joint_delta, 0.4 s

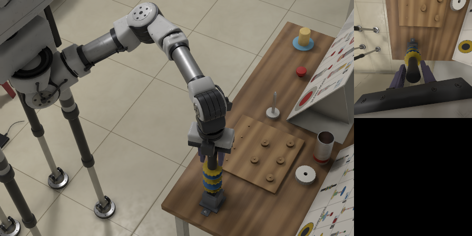R joints -60 110 86 91 70 92 -143, 762 112 232, 1 0 -100, 94 35 1, 38. Torso joints 615. Camera 1260 -590 1528, -40 46 -79, 80 60 -5

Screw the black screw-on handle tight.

R499508506502494492447483
